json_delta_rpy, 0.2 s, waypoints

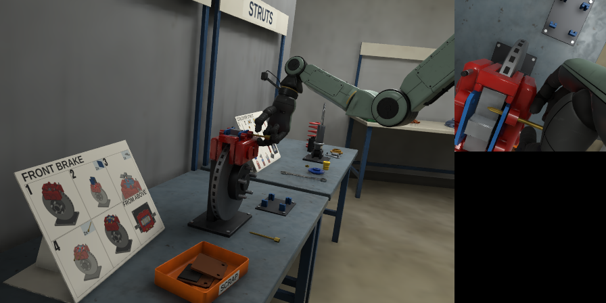R 690 143 1023, -5 86 -50, 11 -49 -86, 11, tips 22 35 129, 23 78 131, 8 52 89, -13 48 80. Base. Camera -88 1060 1241, 69 -69 -22, -69 -71 9

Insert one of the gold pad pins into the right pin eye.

{"arm": {"position": {"x": -2.8, "y": 0.0, "z": 0.0}, "rotation": {"roll": -0.8, "pitch": -0.8, "yaw": -0.5}, "thumb": {"thumb_x": 0.5, "thumb_y": 0.2, "thumb_z": -0.2}, "index": {"index_x": 0.0, "index_y": -2.0, "index_z": -1.0}, "middle": {"middle_x": 0.0, "middle_y": 0.2, "middle_z": -0.7}, "ring": {"ring_x": 0.0, "ring_y": 0.0, "ring_z": 0.1}}, "base": {"forward": 0.3, "left": 0.0, "turn_left": 0.0}}
